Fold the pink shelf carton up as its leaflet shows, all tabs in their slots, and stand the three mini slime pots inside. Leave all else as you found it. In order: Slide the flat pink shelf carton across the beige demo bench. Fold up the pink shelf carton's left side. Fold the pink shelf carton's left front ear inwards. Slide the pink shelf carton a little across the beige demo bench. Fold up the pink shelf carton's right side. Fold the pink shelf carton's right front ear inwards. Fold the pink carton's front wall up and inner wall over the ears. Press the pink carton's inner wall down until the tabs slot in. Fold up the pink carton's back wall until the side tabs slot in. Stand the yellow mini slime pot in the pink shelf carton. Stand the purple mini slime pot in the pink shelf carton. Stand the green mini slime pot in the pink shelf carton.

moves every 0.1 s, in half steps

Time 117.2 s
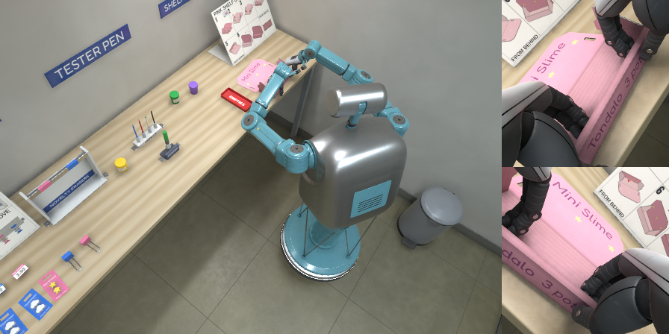C558 R568823600510599496418510556004t517548621i521566624m504568626e644787553 L549824571525597492552480417047t515483624i521419626m504424625e516805498

L500496500501500504500i500504500m500496501
L500486500506500511500
L500472500511502520500m501500500
L502462500516502527500m500502500
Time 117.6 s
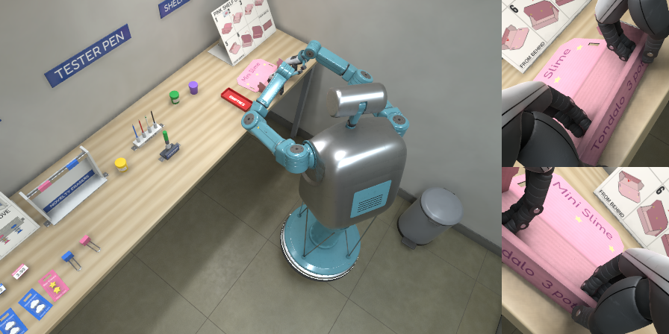C558 R568823600509599496418510556004t517548621i521566624m504568625e644787553 L549821571517599496553488416047t515483624i521423626m504420626e516803498

L502456500518502529500
L504460501516506527500m500502500
Rt503523486 L505468505515514523500
L504482511510524514500
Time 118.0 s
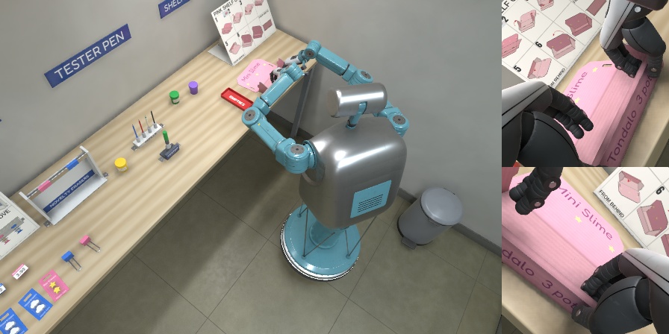C558 R568823600509599496418510556004t516548621i521566624m504568625e644787553 L549813572498600508549508413046t515483624i521423626m504422626e516799499

L506490515505532507500
L505496517502538502500
L507500519502540500500e484498487
L507500519502540498500
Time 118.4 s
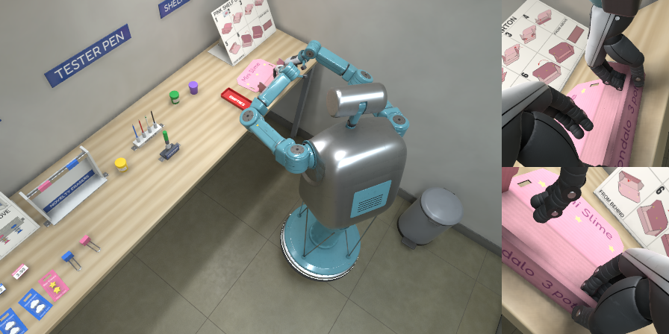C558 R568823600509599496418510556004t516547621i521566624m504568625e644787553 L550812575497599511524512404046t515483624i521423626m504423626e513798498

L509498518502538498500
L509500518502538498500
L509500520502540500500
L507500519502538500500
